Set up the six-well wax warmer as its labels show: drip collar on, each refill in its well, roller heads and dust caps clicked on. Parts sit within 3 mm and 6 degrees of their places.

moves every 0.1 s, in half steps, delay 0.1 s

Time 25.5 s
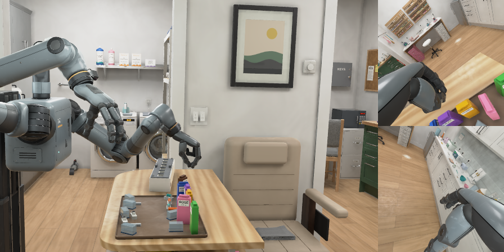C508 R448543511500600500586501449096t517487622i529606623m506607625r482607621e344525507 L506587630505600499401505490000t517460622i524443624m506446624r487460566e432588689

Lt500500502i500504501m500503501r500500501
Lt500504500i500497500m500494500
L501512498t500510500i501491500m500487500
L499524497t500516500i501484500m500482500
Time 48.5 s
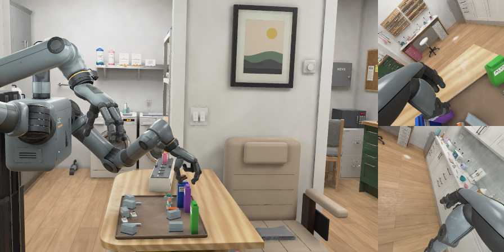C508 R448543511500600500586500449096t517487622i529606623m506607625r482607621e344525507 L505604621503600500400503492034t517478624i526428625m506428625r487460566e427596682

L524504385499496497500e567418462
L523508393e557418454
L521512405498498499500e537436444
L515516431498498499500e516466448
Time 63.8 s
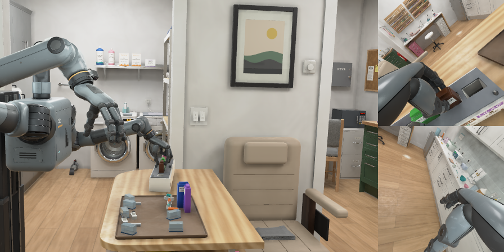C508 R448543511499600500586501449096t517487622i529606623m506607625r482607621e344525507 L473610740505600498400505500024t516475624i525435626m506434625r486457556e361587737

L524452423t501505500i501492499m500494500r500501505
L535470396500496500500t501503500i501494499r500501505
L543486381502496501500r500501505
L542498377502496501500r500501505
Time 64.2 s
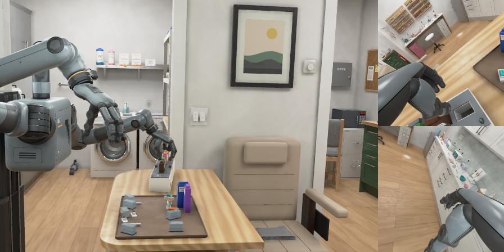C508 R448543511500600500586500449096t517487622i529606623m506607625r482607621e344525507 L480603719504600498400504498034t517479624i526427625m506428625r487459562e371586739

L542502377500496500500i500501500r500501505
L542502377500496500500i500501500
L541502376500496500500
L541504376500496500500
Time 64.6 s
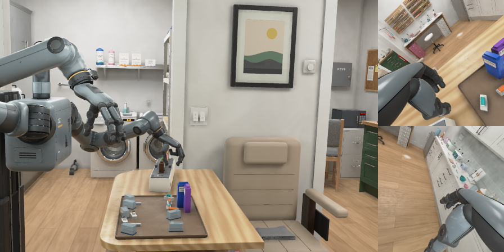C508 R448543511500600500586500449096t517487622i529606623m506607625r482607621e344525507 L489603691504600499400504495034t517479624i526428625m506428625r487460566e391588734

L542506377500496500500
L542506377500496500500
L540506378501496498500
L538510384
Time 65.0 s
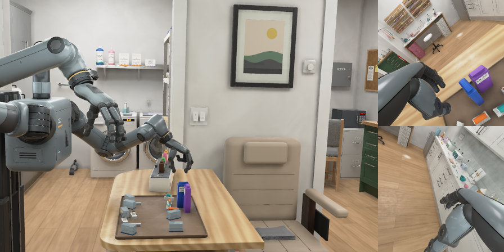C508 R448543511500600500586500449096t517487622i529606623m506607625r482607621e344525507 L499604664504600499400504491034t517479624i526428625m506428625r487460566e411591720

L532514397500498500500
L523518425500498500500
L516522455
L508514480
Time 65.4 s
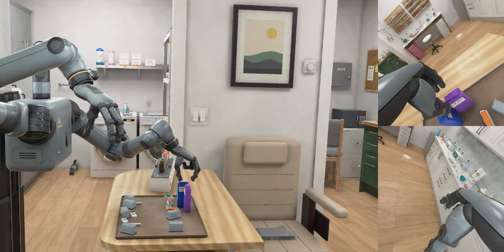C508 R448543510499600500586501449096t517487622i529606623m506607625r482607621e344525507 L504608646504600500401504490034t517479624i526428625m506428625r487460566e421592708

L501504496
hold
hold
L500516500498500499500
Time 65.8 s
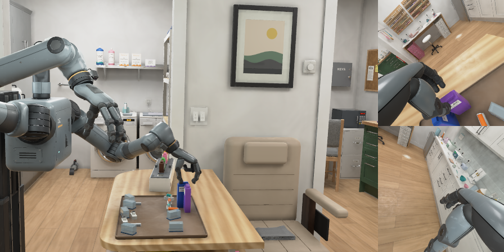C508 R448543511500600500586501449096t517487622i529606623m506607625r482607621e344525507 L504609646504600499401504490034t517479624i526428625m506428625r487460566e421593707

L500534500
L499540502499500497500
L499534502
L499520502
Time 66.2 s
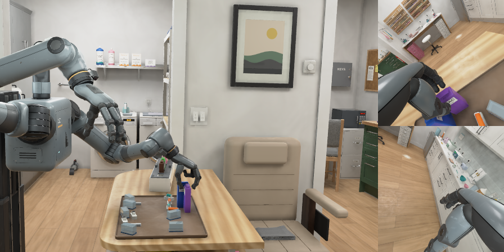C508 R448543511500600500586501449096t517487622i529606623m506607625r482607621e344525507 L504616646505600499401505490034t517479624i526428625m506428625r487460566e418595708

hold
hold
Lt500497500i500502500m500503500
L500502500t500495500i500505500m500505500
L500500500t500495500m500505500
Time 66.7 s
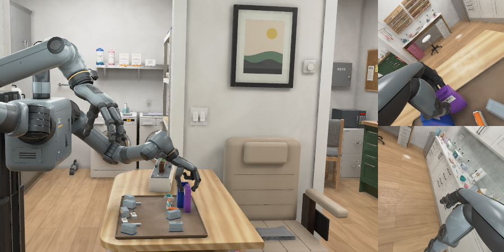C508 R448543511500600500586501449096t517487622i529606623m506607625r482607621e344525507 L505617646505600498401505490030t517477624i526430625m506431625r487460566e418596708

Lt500495500i500505500m500505500
Lt500496500i500505500m500505500
Lt500496500i500505500m500505500
Lt500499500i500501500m500501500
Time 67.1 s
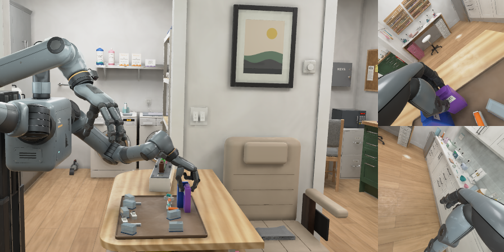C508 R448543511500600500586501449096t517487622i529606623m506607625r482607621e344525507 L505617646505600498401505490021t517473624i525435625m506435625r487460566e418596708

L498496499t501489497i500504499m500504498r500500499
L498478499t502479493i499508497m500509496r500500497
L500454500t503473490i499512496m500512494e516482502
L500424500t503475491r500500497e528472500
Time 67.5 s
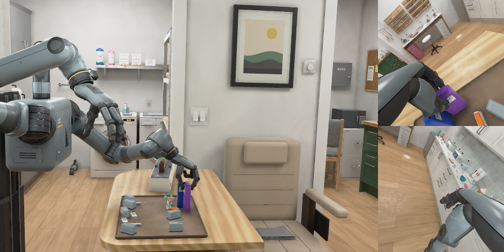C508 R448543511499600500586501449096t517487622i529606623m506607625r482607621e344525507 L504612646505600498401505490018t517470623i525435625m506436625r487460564e419594708

L500400500i499514495m500514494r500500497e535468494
L497384503499500502500r500500497e538462491
L492386514i499514496r500500497e533460498
L477422551500502500500
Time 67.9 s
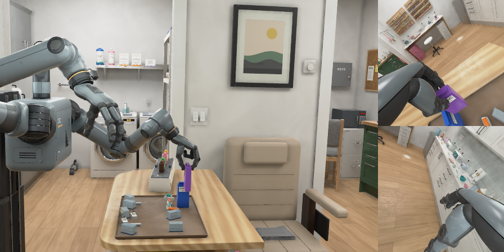C508 R448543511500600500586501449096t517487622i529606623m506607625r482607621e344524507 L504589647505600498401505490018t517471623i525436624m506436624r487460561e427586707

L463464593500506500500t503475491i499513496m500513495r500499497
L454492615499506502500
L450504620499506502500
L452512616500506500500r500499499
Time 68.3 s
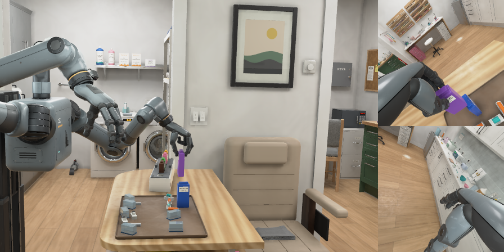C508 R448543511499600500586501449096t517487622i529606623m506607625r482607621e344525507 L495585670505600498400505494018t517471623i525436625m506436625r487459558e413588721

L454514611502506501500
L454514611501506503500
L453514613499506502500
L453514613500504500500
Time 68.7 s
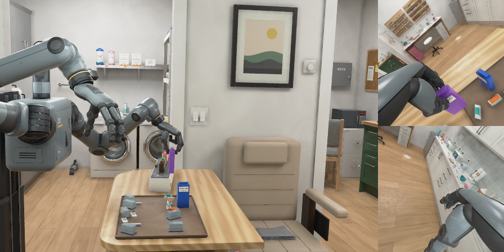C508 R448543511499600500586501449096t517487622i529606623m506607625r482607621e344525507 L484588695504600498400504499018t517471623i525436625m506436625r487458557e391591732

L456516612500504500500
L459520604502506501500
L464524591502504501500
L474524565500502500500
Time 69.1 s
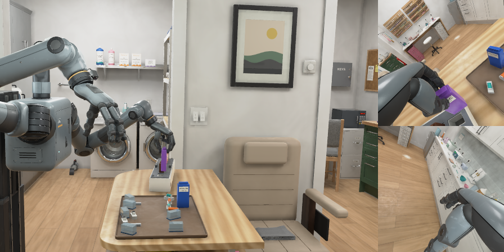C508 R448543511500600500586501449096t517487622i529606623m506607625r482607621e344525507 L475593718505600498400505502018t517471623i525436625m506436625r487458557e374593734

L485524539
L493516519
L498504506502500501500
hold
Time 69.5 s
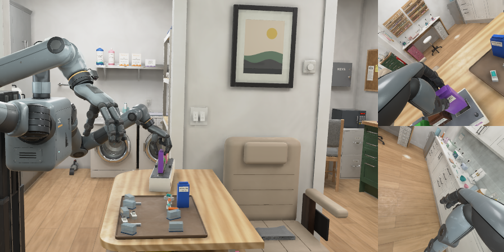C508 R448543511500600500586501449096t517487622i529606623m506607625r482607621e344524507 L473596724505600498400505503018t517471623i525436625m506436625r487458557e370594733

hold
hold
hold
L498512499498502499500
L498526499499504497500
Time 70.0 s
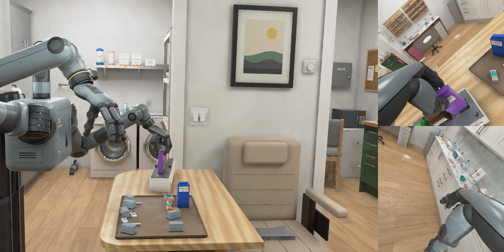C508 R448543511500600500586501449096t517487622i529606623m506607625r482607621e344524507 L473596724505600498400505503018t517471623i525436625m506436625r487458557e369594733

L497532501499504497500
L498534499
L498546499
L500556500
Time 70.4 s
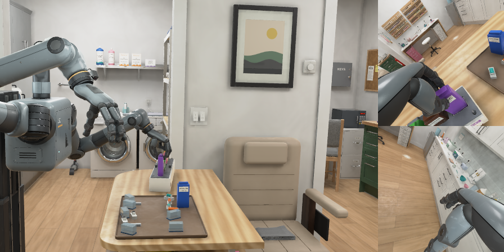C508 R448543511500600500586501449096t517487622i529606623m506607625r482607621e344524507 L472604724506600498400506505018t517471623i525436625m506436625r487458557e365597730

L500548500
L500532500
L500516500
L500504500
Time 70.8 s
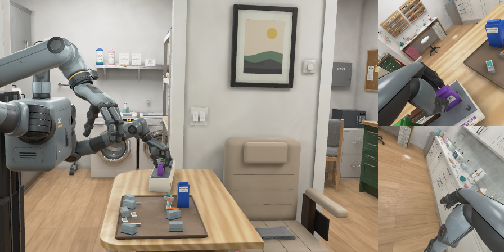C508 R448543511500600500586501449096t517487622i529606623m506607625r482607621e344524507 L472613724506600497400506505018t517471623i525436625m506436625r487458557e363599728

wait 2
L500502500t501481494i499510497m500510496r500499499
L500504500t500493498i500503499m500503499r500499500
Lt500501500i500499500m500499500r500501500
L499498502t500501500i500499500m500499500r500501501
L499480502t500502500i500498500m500498500
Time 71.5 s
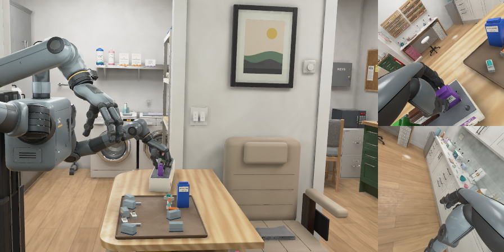C508 R448543511500600500586501449096t517487622i529606623m506607625r482607621e344524507 L472613724506600498400506505021t517472623i525434625m506435625r487458557e363599728

L501460496500502500500t500502500i500498500m500498500
L511446472500516500500t500505500i501495500m500494500r500500501
L521446446500532500500t500505500i501495500m500494500r500501505
L531462426500544500500r500502506
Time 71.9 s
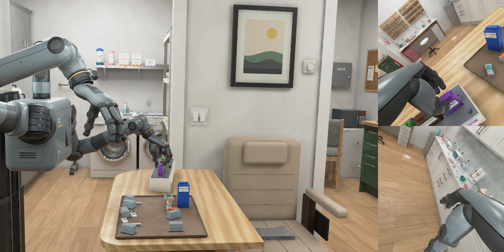C508 R448543511500600500586500449096t517487622i529606623m506607625r482607621e344524507 L474605720506600497401506513029t517476624i526431625m506431625r487458558e369595732

L536478415499550502500r500501506
L537488412499552502500r500500504
L537494412500552500500r500500503
L537496412500552500500
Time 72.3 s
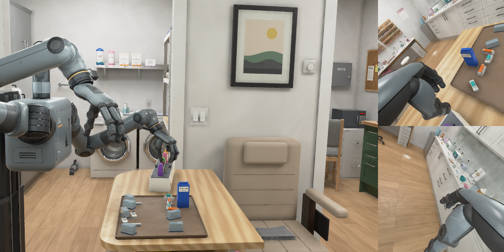C508 R448543511500600500586500449096t517487622i529606623m506607625r482607621e344525507 L482600701503600496413505549034t516478623i526428625m506428625r487460565e385592733

L538494410500554500500
L538496410498554499500e585492471
L538498410498552499500e586492463
L537500412500552500500
